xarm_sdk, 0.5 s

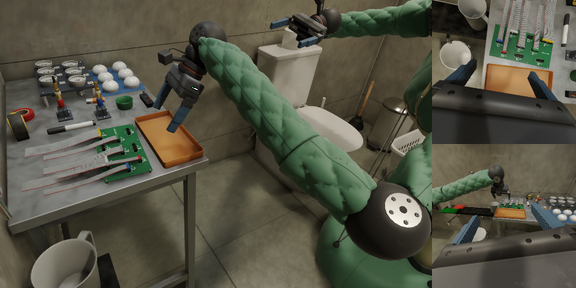R 619 49 270, 61 79 -7, 78 -58 23, 110. L 878 414 134, 42 35 -84, 64 -77 0, 110. Camera 616 990 508, 17 -79 -59, -97 -25 5
right.set_servo_cartesian([618.8, 49.0, 269.7, 107.8, -76.2, 125.2])
right.set_gripper_position(850)
left.set_servo_cartesian([878.4, 414.4, 134.4, 179.9, -32.9, 40.1])
left.set_gripper_position(849)

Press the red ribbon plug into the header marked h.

finish()
